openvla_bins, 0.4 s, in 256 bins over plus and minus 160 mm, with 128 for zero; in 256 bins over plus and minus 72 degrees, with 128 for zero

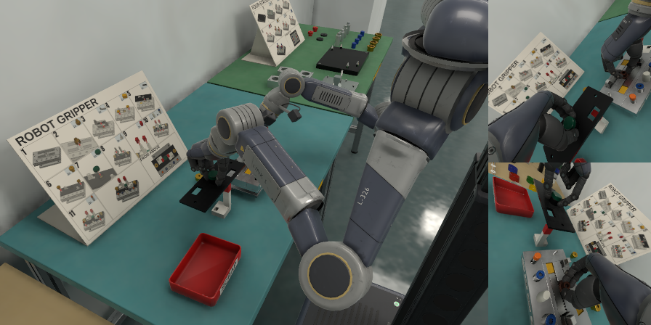R 17 -20 1034, -1 79 62, -96 17 -23, 7, tips 15 36 124, 24 59 126, 6 57 125, -10 40 64, -21 39 57. L -71 33 851, 0 79 62, 65 47 -60, 17, tips 14 -30 124, 24 -62 125, 5 -62 126, -10 -43 56, -22 -42 51. Base. Camera 701, 1 -79 -62

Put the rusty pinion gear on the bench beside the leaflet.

128 116 119 128 128 128 0 128 128 128 128 128 128 128 128 128 128 128 125 128 128 126 128 128 128 128 128 128 8 129 128 128 128 128 128 128 128 128 128 128 128 128 128 128 128 128 128
